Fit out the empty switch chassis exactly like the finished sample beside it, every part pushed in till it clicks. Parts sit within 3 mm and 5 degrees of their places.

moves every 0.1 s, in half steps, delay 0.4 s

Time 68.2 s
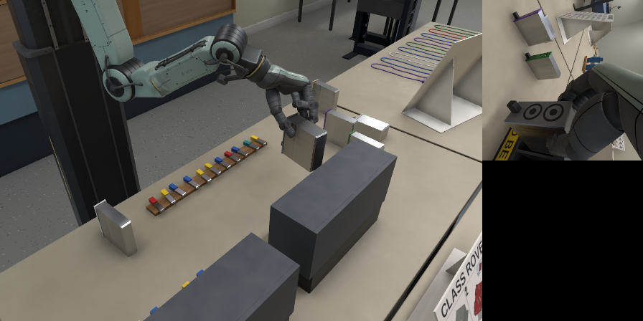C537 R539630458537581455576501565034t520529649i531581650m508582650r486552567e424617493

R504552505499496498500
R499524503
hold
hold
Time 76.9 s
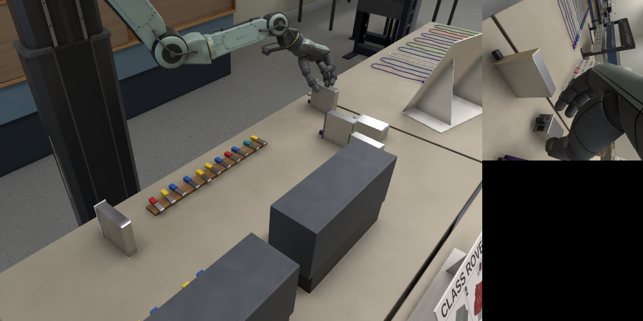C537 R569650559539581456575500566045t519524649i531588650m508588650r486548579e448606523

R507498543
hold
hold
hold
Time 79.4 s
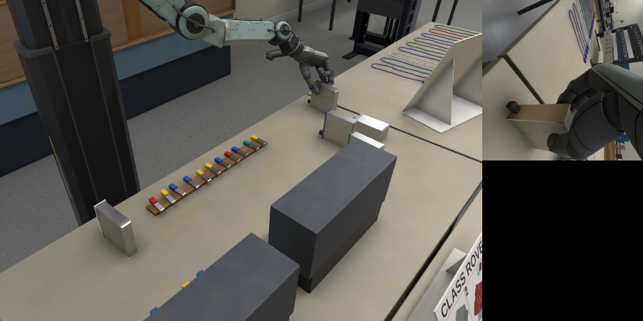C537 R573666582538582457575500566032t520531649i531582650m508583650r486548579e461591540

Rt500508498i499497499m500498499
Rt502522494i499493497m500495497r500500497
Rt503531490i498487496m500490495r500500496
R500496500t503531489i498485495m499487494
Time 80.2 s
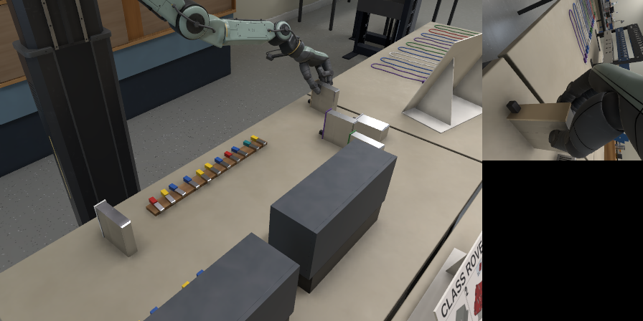C537 R573666582538582457576500566021t520536648i531577650m509577650r486549576e461591540

R487424464r500501497
R486420456498500501500
R483420448498498501500r500501497
R481422438
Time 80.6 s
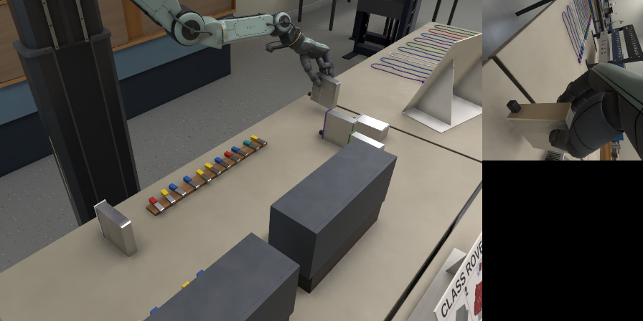C537 R572656580538582457575500566021t519536648i531576650m508577649r486549573e458595538

R474430426
R471446413498500501500i497484495r500501499
R468464405498498501500
R467482399
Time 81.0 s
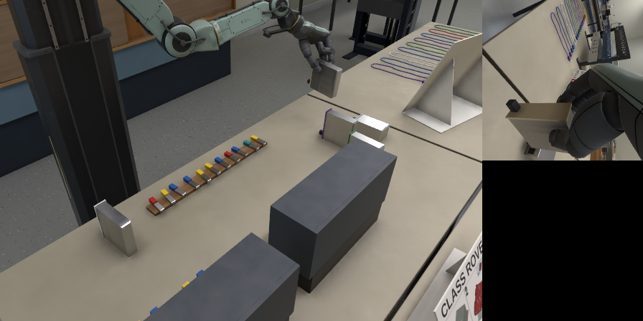C537 R569639570538582458574500567021t519536648i531576650m508577649r486550569e453601531

R467494397497500499500
R465498398497498499500
R465498398
R466498395498500501500
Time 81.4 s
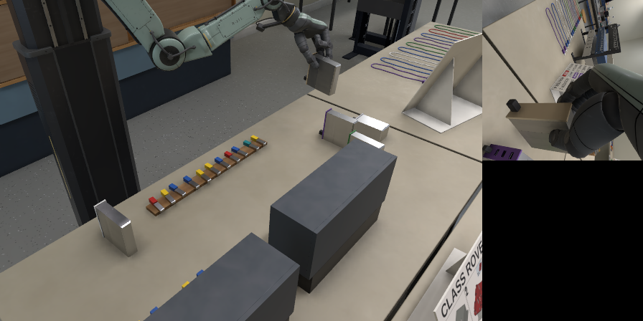C537 R562629551539582458573499568021t519536648i530576650m508577649r486551568e446607522

R466500395498500501500
R464500396498498501500
R465500398
R466498400498498501500
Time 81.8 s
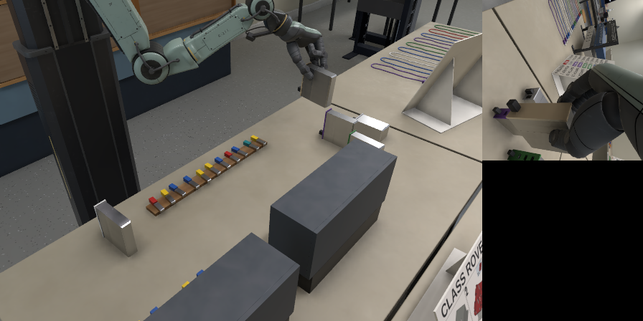C537 R554628529541582459572499569021t519536648i530576650m508577649r486551568e437613512

R465498398
R465500398498500501500
R467500397498500501500
R466500400498498501500
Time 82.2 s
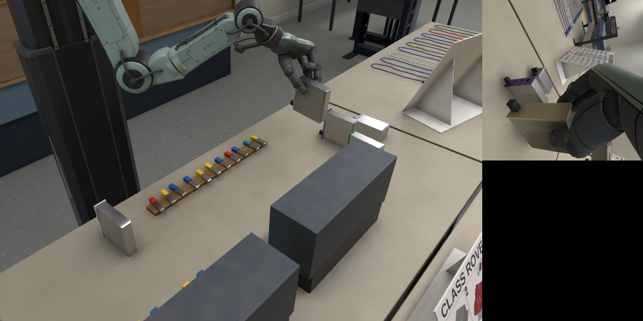C537 R547628506541581459571499571021t519536648i530576650m508577649r486551568e428616504

R466502400
R466506400498500501500
R466516401498498501500
R468528405
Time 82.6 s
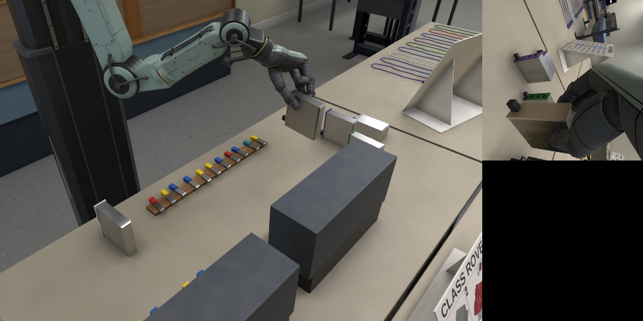C537 R539628484542581460569500572021t519536648i530576650m508577649r486551568e422617499

R469542409498500501500
R470554415498500501500
R474562426
R480558441498500501500
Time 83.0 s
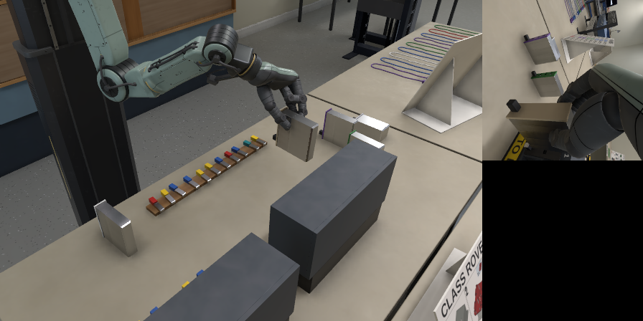C537 R532631462543581460568500573021t519536648i530576650m508577649r486551568e420618495

R484546457
R491524478497500499500
hold
Rt502528490
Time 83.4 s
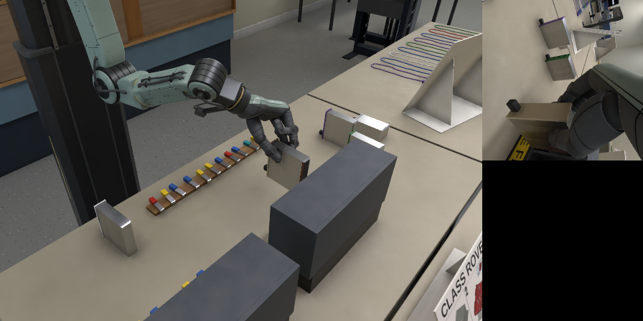C537 R526643444543581460567500574021t519536648i530576650m508577649r486551568e417618491

hold
hold
R512500487501498497500
R524500473503496497500
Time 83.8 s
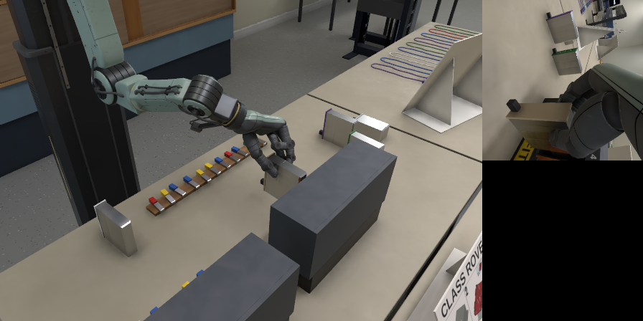C537 R524648440544580460567500574021t519536648i530576650m508577649r486551568e417618490

R525500472501496497500
R520500481
R514498488
R510496492
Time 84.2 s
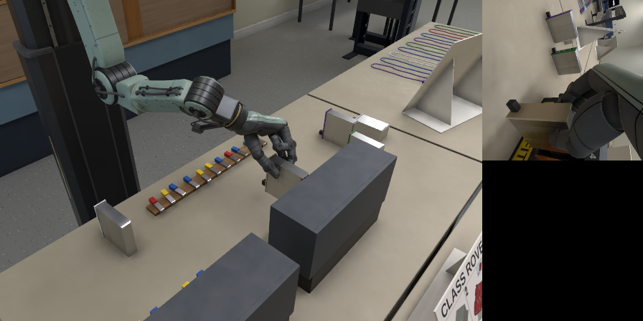C537 R526648438545580461566499575021t519536648i530576650m508577649r486551568e418617490

R507496495
hold
R500500500
hold
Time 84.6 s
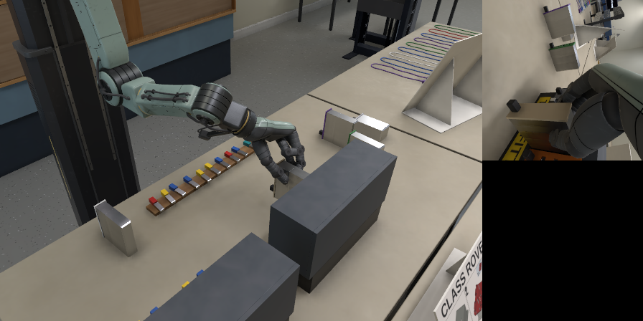C537 R530648434546580462565499576021t519536648i530576650m508577649r486551568e422616485

R500498500
R511498489
R523498478
R530498473
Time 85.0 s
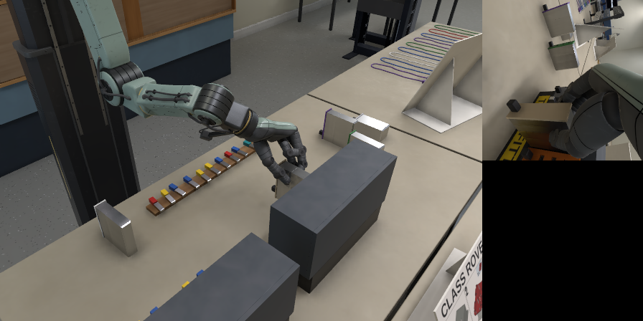C537 R531648434546580462565499576021t519536648i530576650m508577649r486551568e423616484

R529498475
R516498487
R503498497
R498498501499500498500
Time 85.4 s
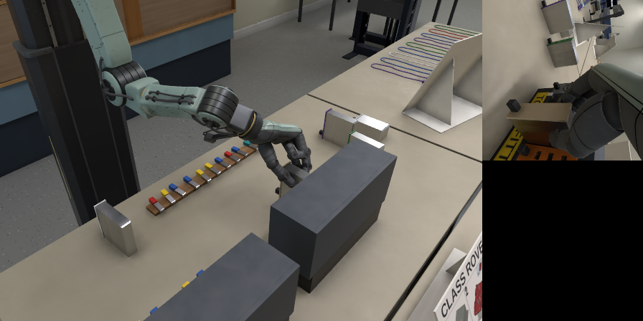C537 R534648431546580462565499576021t519536648i530576650m508577649r486551568e426615482

hold
Rt501522493i499488496m500490496
Rt500507498i500496499m500496499
Rt500499500i500501500m500501500
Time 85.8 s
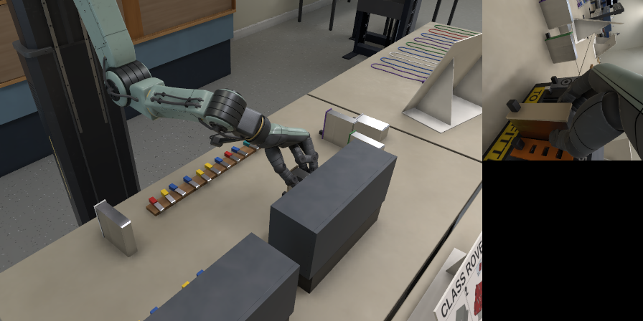C537 R537648428546580462565499576021t519536648i530576650m508577649r486551568e429613479

hold
Ri499501500m500501500
Rt500500499i500501500m500501500
Rt500498500i500503500m500503500
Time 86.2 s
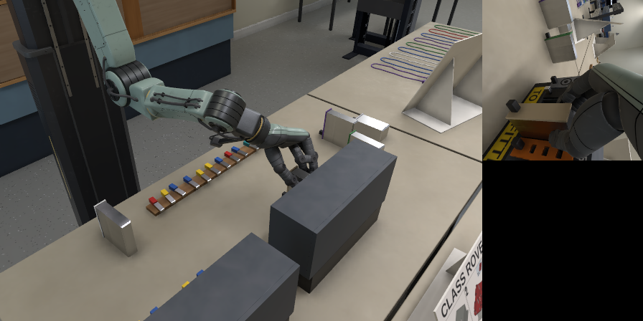C537 R537649428546580462565498576023t519535649i531577650m508577650r486551568e429613479

Rt500493500i500507500m500507500r500499503
Ri500505500m500506500r500498507
Rt500496500m500503500r500497508
R497500503r500499507
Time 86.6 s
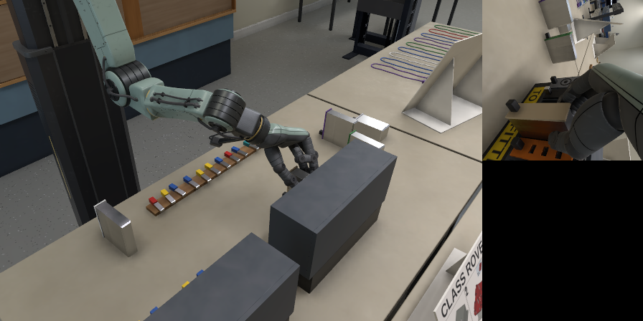C537 R537648428547580461565498576026t519534648i530579650m508579650r486551568e429613479

R482500518r500500505
R462500535r500500503
R452500541
R452504537r500500501
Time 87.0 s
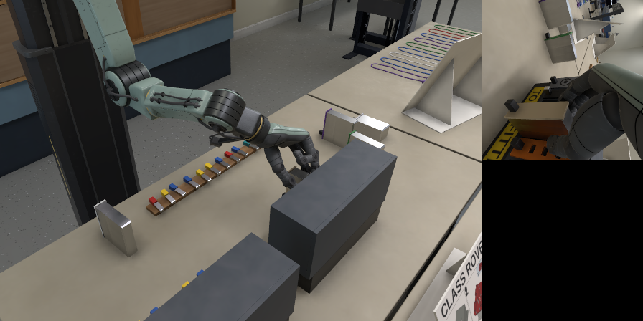C537 R537648428547580461565498576038t519527648i530584650m508585650r486548575e429613479

R461522516497502499500
R471538492495502498500
R484542476495502498500
R498536468495502498500
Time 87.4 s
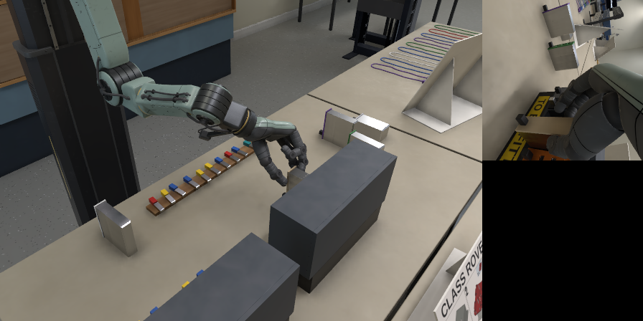C537 R529648435547580461565498576038t519527648i530584650m508585650r486548579e422616485

R519522462
R535508460
R541500464
R535500470
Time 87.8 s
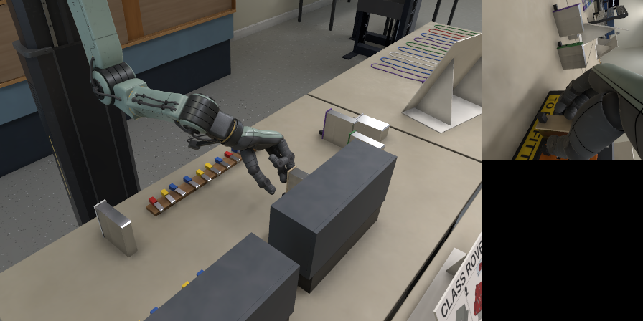C537 R524656433547578458567500575038t519527648i531584650m508585650r486549580e416618489

R526498479m501500500
R515498485
R514498486
R517498482m499501501
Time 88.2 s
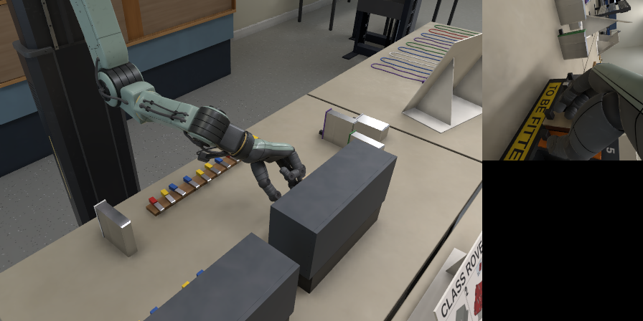C537 R531658425547577457567500575038t519527648i531584650m508585650r486549580e423615483

hold
R513500484m498502502
Rm498502503
Rm498503503
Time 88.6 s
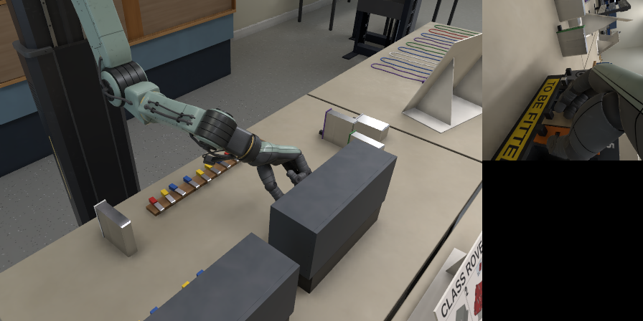C537 R534658423547577458566500575038t519527648i531584650m510584648r486549580e427614479

Rm497503504
hold
R508498488m497504504
R485486511m496504503
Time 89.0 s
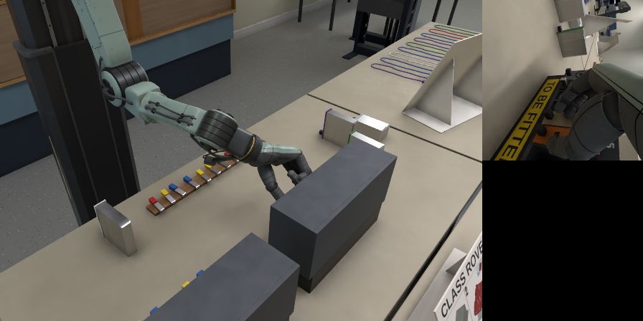C537 R534658423548578459565500576037t519527648i531584650m510583648r486549580e427613479

R462470533m496504502
R459442538m499501500
R475410523m502498498
R490396508
R500396500
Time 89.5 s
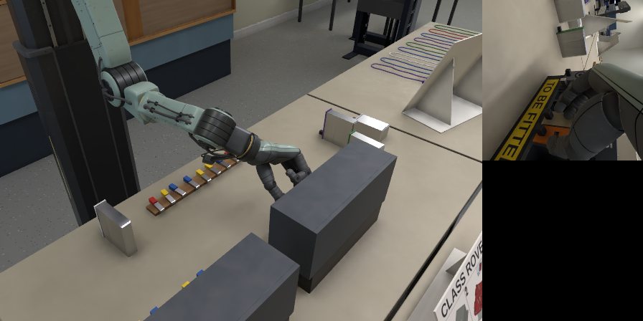C537 R533656423548577458566500575039t519527648i531584650m507586652r486549580e425614480

R504398498
R500404500
R499438503
R498478501
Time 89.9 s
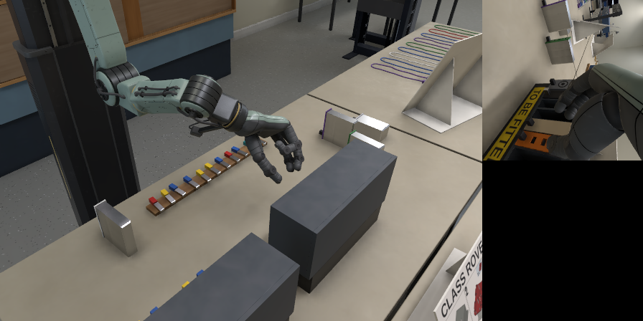C537 R527639429548577457567500574038t519527648i531584650m508585650r486549580e422616484

hold
hold
R500500500
hold
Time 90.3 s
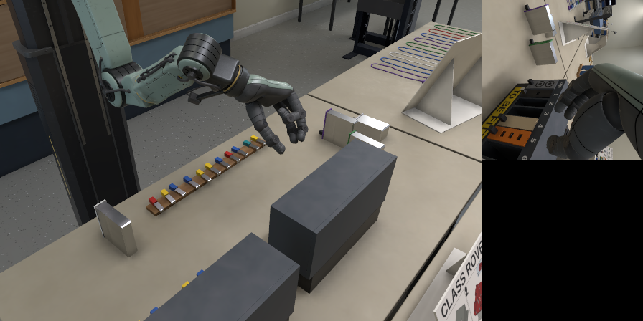C537 R527620429547577457567501574038t519527648i531584650m508585650r486549580e427614479

B500500499
B500500496
B500500492
B500500487
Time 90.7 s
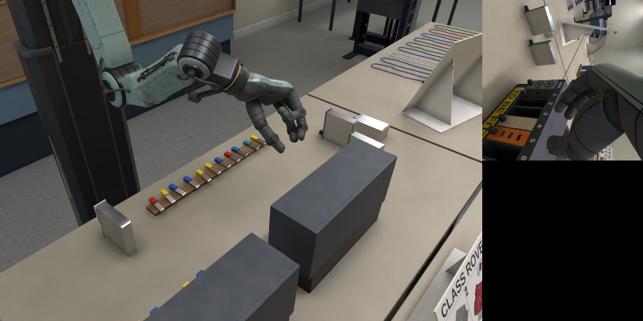C537 R527620429547577457567500574038t519527648i531584650m508585650r486549580e427613479

B500500483
B500500479
B500500475
R499500498 B500500471
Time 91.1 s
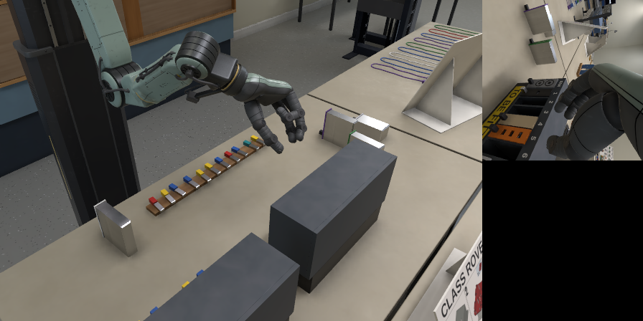C537 R526620427547577457568500574038t519527648i531584650m508585650r486549580e426614479

B500500467
B500500463
B500500460
B500500456
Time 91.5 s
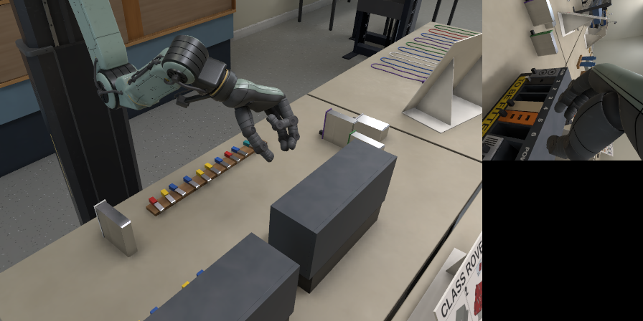C537 R520620419544577454572500569038t519527648i531584650m508585650r486549580e424614476

B500500453
B500500450
B500500447
B500500444
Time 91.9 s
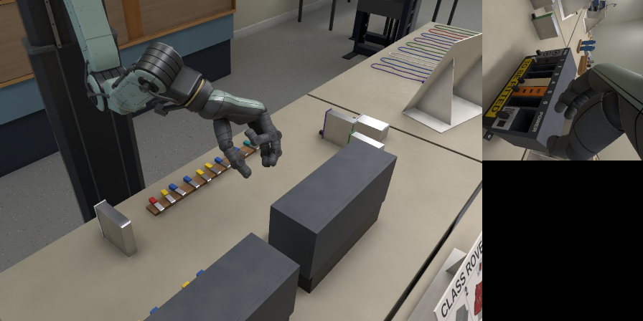C537 R508620404539577449579500561038t519527648i531584650m508585650r486549580e419613472

B500500442
R499500499 B500500439
B500500437
B500500435
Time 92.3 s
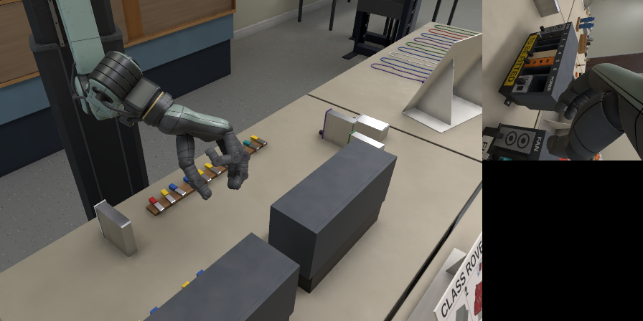C537 R490620387530577444588500548038t519527648i531584650m508585650r486549580e412613468

B500500433
R499498502 B500500432
B500500431
B500500430
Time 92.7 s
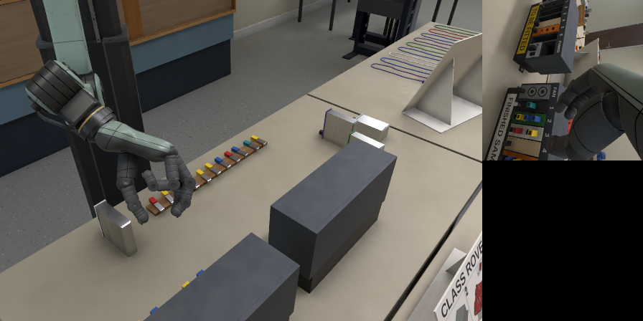C537 R464620371520577439595500531038t519527648i531584650m508585650r486549580e402613464

B500500429
B500500429
B500500429
R500500500 B500500429
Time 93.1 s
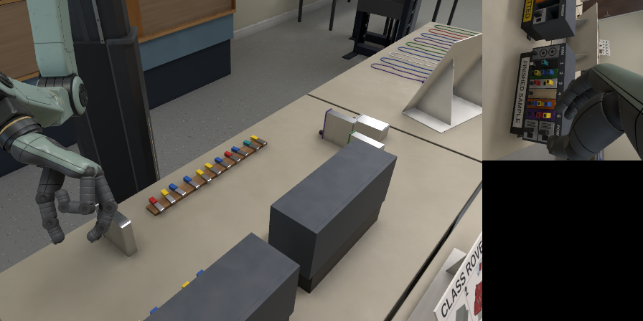C537 R432620358507577437599500511038t519527648i531584650m508585650r486549580e391613462

B500500430
B500500430
B500500430
B500500432
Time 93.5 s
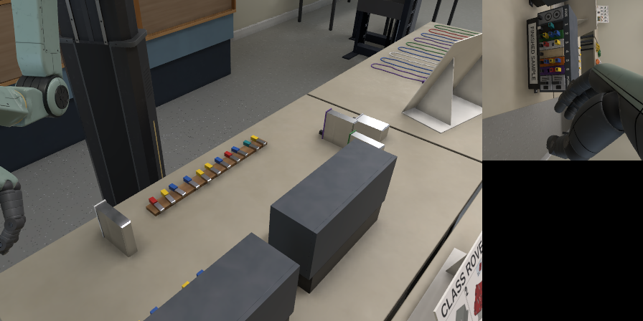C537 R396620352493577437599500489038t519527648i531584650m508585650r486549580e379613463

B500500434
B500500435
B500500436
B500500439
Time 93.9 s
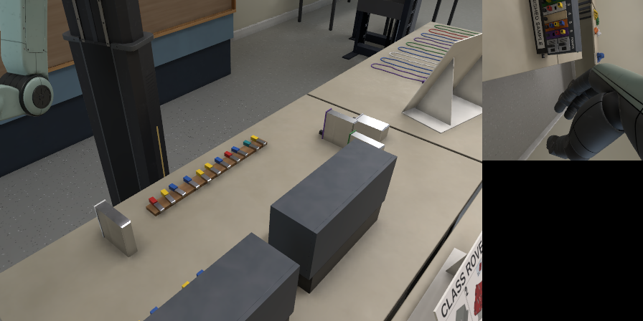C537 R360620354479577440595500468038t519527648i531584650m508585650r486549580e368613466

B500500441
B500500444
B500500447
R502500499 B500500449
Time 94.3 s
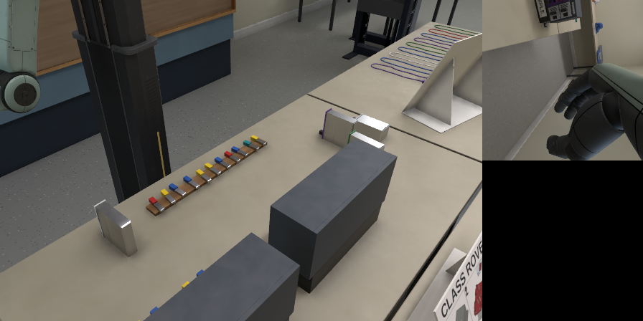C537 R328620363468577445586500450038t519527648i531584650m508585650r486549580e358613471

B500500452
B500500456
B500500460
B500500463
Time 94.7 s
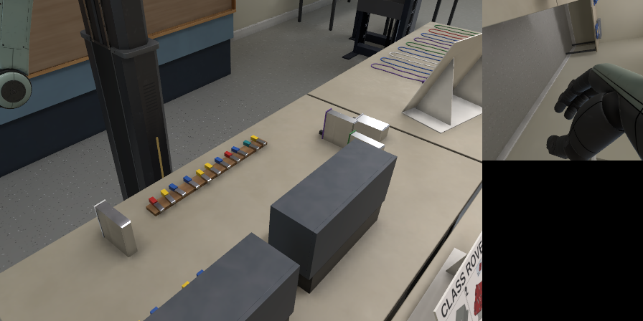C537 R303620376459577451577500436038t519527648i531584650m508585650r486549580e350613477

B500500466
B500500470
R502500499 B500500474
B500500479
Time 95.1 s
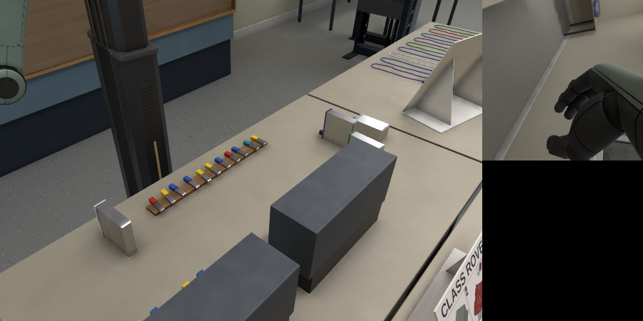C537 R284620389452577457567500426038t519527648i531584650m508585650r486549580e345613482

B500500483
R502500499 B500500487
B500500491
B500500495
